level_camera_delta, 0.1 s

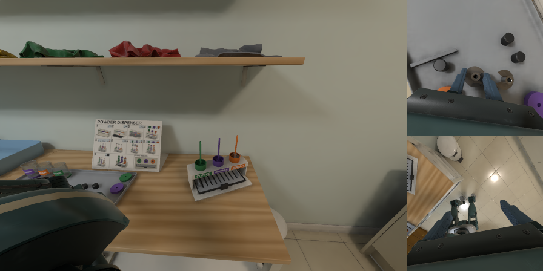R 422 56 75, 0 100 0, 83 0 -56, 110. L -555 528 380, -39 87 32, 62 -1 78, 38. Base. Head 34 27. Camera 552, 0 45 89, 100 0 0

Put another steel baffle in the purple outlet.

R500500500 L500500500500500500470 B500500500
